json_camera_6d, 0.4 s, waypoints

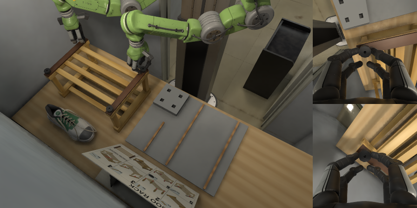R -395 -335 1143, 5 49 87, 20 85 -49, 24, tips 18 -19 146, 18 20 147, -18 12 144, -18 -12 145. L -73 -173 1034, 4 49 87, -74 60 -31, 24, tips 19 20 147, 18 -20 147, -18 -13 144, -18 12 144. Base. Camera 1024, -4 -49 -87
{"right": {"position": [-0.395, -0.335, 1.143], "rotation": [0.979, -0.195, 0.059, 0.199, 0.848, -0.492], "gripper": 0.024, "thumb": [0.018, -0.019, 0.146], "index": [0.018, 0.020, 0.147], "middle": [-0.018, 0.012, 0.144], "ring": [-0.018, -0.012, 0.145]}, "left": {"position": [-0.073, -0.173, 1.034], "rotation": [0.669, 0.632, -0.390, -0.742, 0.596, -0.306], "gripper": 0.024, "thumb": [0.019, 0.020, 0.147], "index": [0.018, -0.020, 0.147], "middle": [-0.018, -0.013, 0.144], "ring": [-0.018, 0.012, 0.144]}, "base": [0.000, 0.000, 0.000]}

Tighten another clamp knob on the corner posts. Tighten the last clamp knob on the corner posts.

{"right": {"position": [-0.395, -0.342, 1.146], "rotation": [0.957, 0.228, -0.181, -0.288, 0.839, -0.462], "gripper": 0.009, "thumb": [0.019, -0.013, 0.144], "index": [0.018, 0.012, 0.144], "middle": [-0.018, 0.011, 0.144], "ring": [-0.018, -0.010, 0.143]}, "left": {"position": [-0.066, -0.177, 1.036], "rotation": [0.240, 0.837, -0.491, -0.970, 0.230, -0.083], "gripper": 0.009, "thumb": [0.018, 0.013, 0.145], "index": [0.018, -0.011, 0.144], "middle": [-0.018, -0.010, 0.144], "ring": [-0.018, 0.010, 0.143]}, "base": [0.000, 0.000, 0.000]}
